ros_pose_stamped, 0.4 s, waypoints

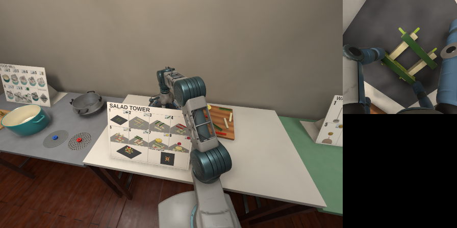R 683 114 40, 0 0 -100, 95 -30 0, 81, tips 0 -50 157, 114 0 147, 0 50 157, -107 0 151. Base. Camera 21 154 670, 70 -8 -71, -12 -99 0
pose: {position: {x: 0.6830, y: 0.1137, z: 0.0405}, orientation: {x: 0.807, y: 0.591, z: -0.001, w: 0.002}}
gripper: {position: 0.0806}
thumb: {thumb_x: 0.0000, thumb_y: -0.0499, thumb_z: 0.1573}
index: {index_x: 0.1139, index_y: 0.0000, index_z: 0.1468}
middle: {middle_x: 0.0000, middle_y: 0.0497, middle_z: 0.1574}
ring: {ring_x: -0.1068, ring_y: 0.0000, ring_z: 0.1506}
base: {forward: 0.0000, left: 0.0000, turn_left: 0.000}

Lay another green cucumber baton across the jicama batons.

pose: {position: {x: 0.6829, y: 0.1139, z: 0.0398}, orientation: {x: 0.808, y: 0.590, z: 0.000, w: 0.002}}
gripper: {position: 0.0938}
thumb: {thumb_x: 0.0000, thumb_y: -0.0555, thumb_z: 0.1573}
index: {index_x: 0.1189, index_y: 0.0000, index_z: 0.1428}
middle: {middle_x: 0.0000, middle_y: 0.0573, middle_z: 0.1575}
ring: {ring_x: -0.1148, ring_y: 0.0000, ring_z: 0.1455}
